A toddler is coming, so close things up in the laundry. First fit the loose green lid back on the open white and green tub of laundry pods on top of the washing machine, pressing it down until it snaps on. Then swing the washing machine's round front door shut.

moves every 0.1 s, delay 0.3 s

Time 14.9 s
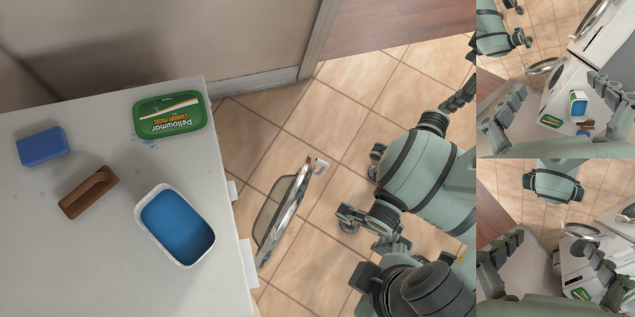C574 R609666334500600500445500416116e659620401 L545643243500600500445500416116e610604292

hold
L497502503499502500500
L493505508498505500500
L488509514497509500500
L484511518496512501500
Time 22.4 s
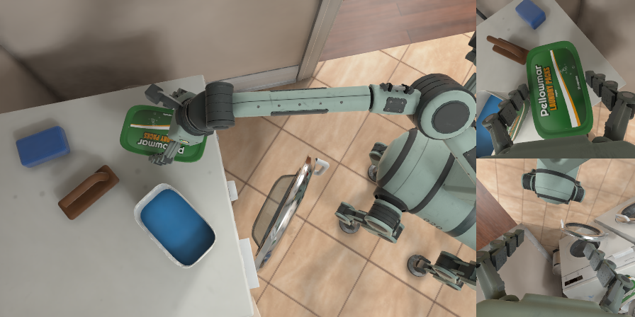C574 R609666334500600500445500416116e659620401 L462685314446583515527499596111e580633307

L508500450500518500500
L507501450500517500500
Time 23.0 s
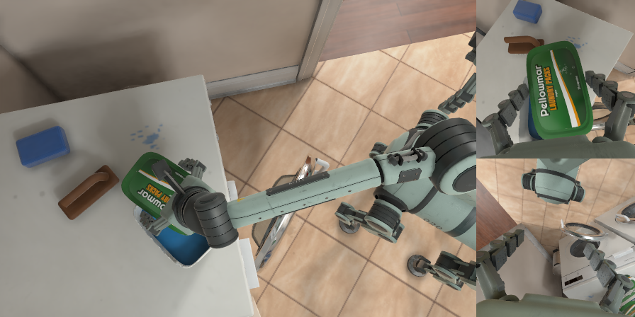C574 R609666334500600500445500416116e659620401 L467684281456583536562499578111e575624282

L502503490500504500500
hold
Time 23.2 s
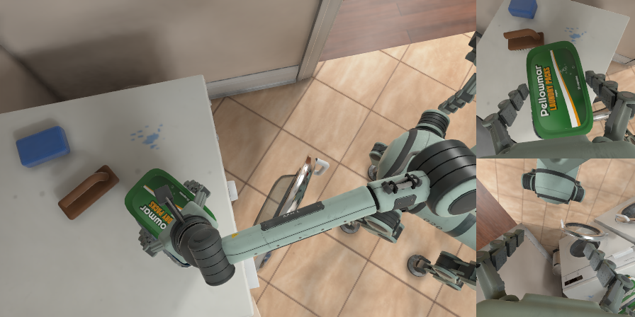C574 R609666334500600500445500416116e659620401 L468685274460583539569500572111e573625277

L500500500
hold
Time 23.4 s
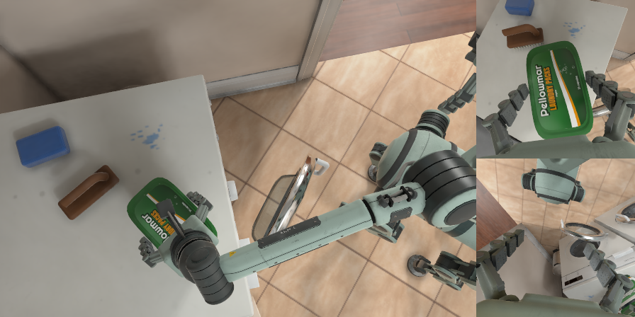C574 R609666334500600500445500416116e659620401 L468686271461583541572500570111e572626275

hold
L501503500
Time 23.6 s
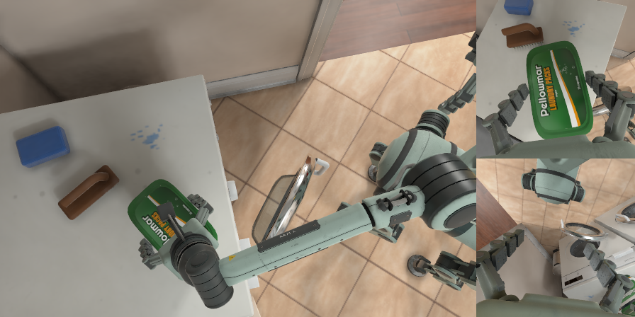C574 R609666334500600500445500416116e659620401 L468686271461583540572500570111e572626275

L501505501
L501506501
L501507500
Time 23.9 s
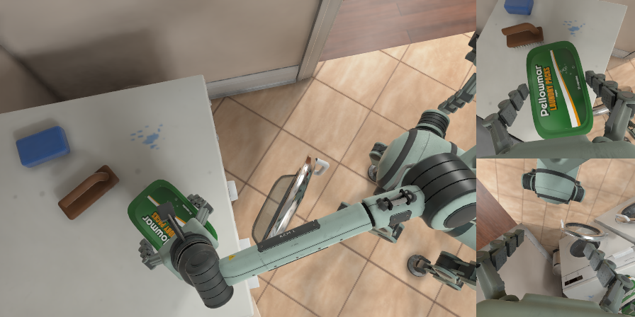C574 R609666334500600500445500416116e659620401 L468686271461583540572500570111e572626275

L500506500
L500504500499500500510
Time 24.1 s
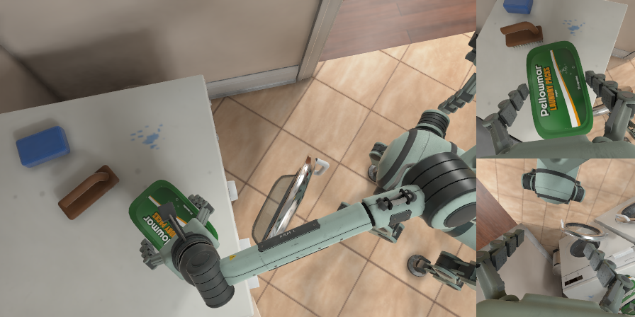C574 R609666334500600500445500416116e659620401 L468687271461583540572500570111e572626275

hold
hold
